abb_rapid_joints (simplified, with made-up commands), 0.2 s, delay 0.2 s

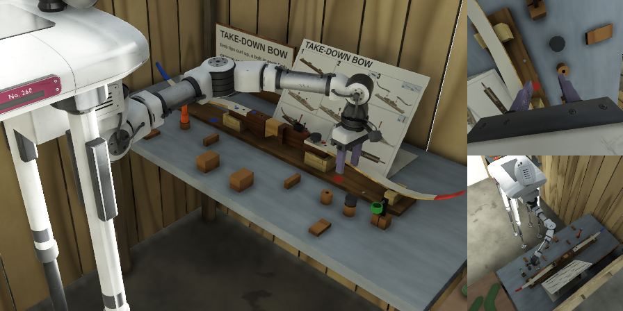R joints -4 96 91 71 -95 -91 29, 775 -325 912, 0 1 -100, -99 11 0, 52. Torso joints 612. Base. Camera -316 -922 1682, 62 58 -53, 69 -73 1
MoveAbsJ [-4.1,95.5,90.8,70.8,-95.3,-91.2,29.4], v10, fine, tool0;
g_MoveTo 51.7;
Set_torso [611.6];
Set_base [0.0,0.0,0.0];

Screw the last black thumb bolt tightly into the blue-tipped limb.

MoveAbsJ [4.2,94.3,92.0,67.8,-94.7,-90.2,-7.3], v200, fine, tool0;
